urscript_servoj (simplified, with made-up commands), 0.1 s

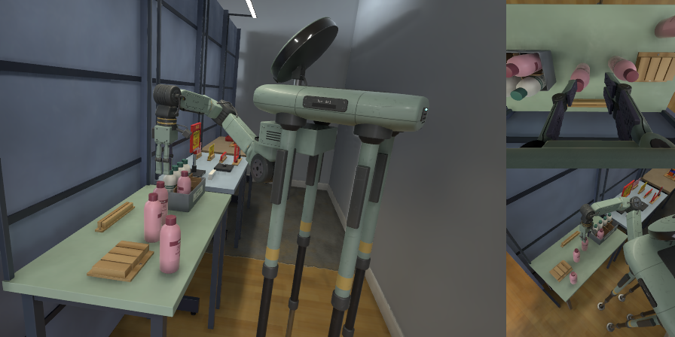R joints 23 114 -66 117 -58 98 -106, 498 253 230, 0 0 -100, -46 89 -1, 46. Torso joints 608. Base. Camera -289 957 517, 51 -83 -25, -84 -54 9
servoj([0.4089, 1.9930, -1.1596, 2.0394, -1.0079, 1.7169, -1.8551])
rq_move(157)
set_torso([0.608])
set_base([0.000, 0.000, 0.0000])

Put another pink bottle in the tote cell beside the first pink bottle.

servoj([0.2304, 1.9817, -1.1988, 1.9868, -1.0441, 1.7138, -1.7428])
set_base([0.000, 0.000, 0.0001])
